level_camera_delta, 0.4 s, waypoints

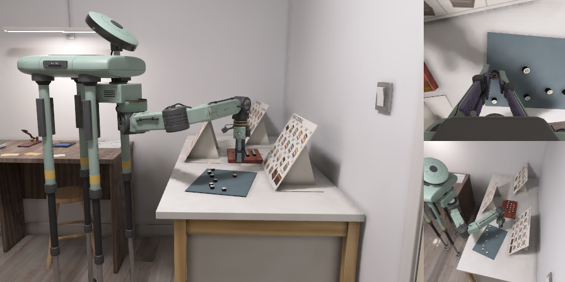R 131 387 1633, 0 100 -1, -17 -1 -99, 16. Base. Camera 462, 0 19 98, 100 -1 0

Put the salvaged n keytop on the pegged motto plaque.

R511500629501574499493
